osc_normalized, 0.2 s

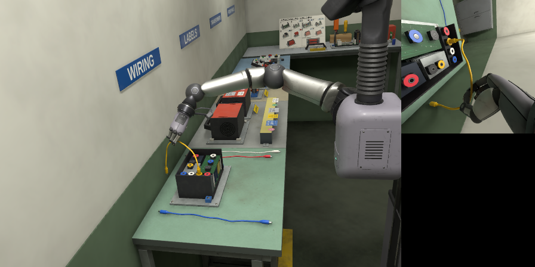R 665 -111 1005, 50 -1 -87, 0 100 -2, 0, tips 14 34 90, 16 41 91, 5 38 53, -8 36 47. Base. Camera 236 927 1523, 27 -87 -40, -96 -24 -12

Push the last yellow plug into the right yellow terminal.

[-0.003, 0.133, 0.165, -0.025, -0.123, 0.099, 1.00, 0.000, 0.000, 0.000, 0.000, 0.000, 0.000, 0.000, 0.000, 0.000, 0.000, 0.000, 0.000, 0.000, 0.000, 0.000]
